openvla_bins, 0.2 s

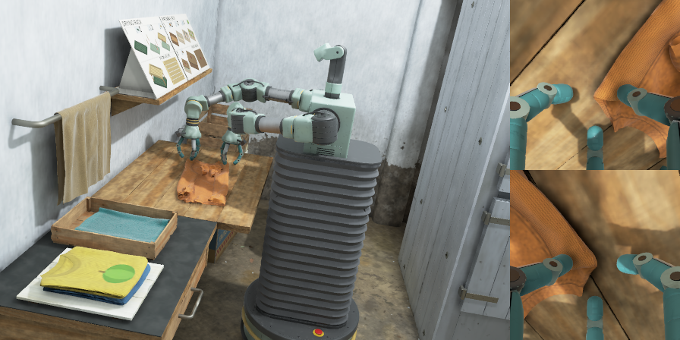R -312 -68 2267, -12 96 26, -42 -29 86, 52, tips 0 -34 147, 29 17 146, -29 17 147. L -129 -45 2271, -19 95 25, -35 18 -92, 52, tips 0 34 146, 29 -17 147, -29 -17 147. Base. Camera 1593, 11 -93 -35

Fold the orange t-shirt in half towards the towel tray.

127 131 129 128 129 124 92 128 128 128 128 128 128 128 128 128 128 131 129 128 130 124 93 128 128 128 128 128 128 128 128 128 128 128 128
